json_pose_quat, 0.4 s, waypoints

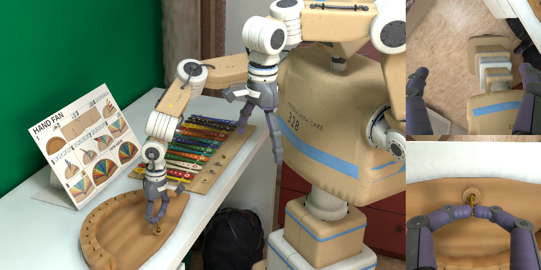R 494 -155 783, 3 4 -100, 79 62 5, 0, tips 0 -10 129, 0 6 130. L 373 169 1168, 0 0 -100, 0 -100 0, 126, tips 0 75 146, 0 -74 147. Base. Camera 903 969 1678, -39 -80 -46, -90 44 0
{"right": {"position": [0.494, -0.155, 0.783], "rotation": [0.004, 0.438, 0.899, 0.026], "gripper": 0.000, "thumb": [0.000, -0.010, 0.129], "index": [0.000, 0.006, 0.130]}, "left": {"position": [0.373, 0.169, 1.168], "rotation": [0.000, 1.000, 0.000, -0.001], "gripper": 0.126, "thumb": [0.000, 0.075, 0.146], "index": [0.000, -0.074, 0.147]}, "base": [0.000, 0.000, 0.000]}

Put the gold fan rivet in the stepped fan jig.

{"right": {"position": [0.494, -0.155, 0.775], "rotation": [0.003, 0.438, 0.899, 0.026], "thumb": [0.000, -0.005, 0.127], "index": [0.000, -0.001, 0.127]}, "left": {"rotation": [0.000, 1.000, 0.000, 0.000]}}
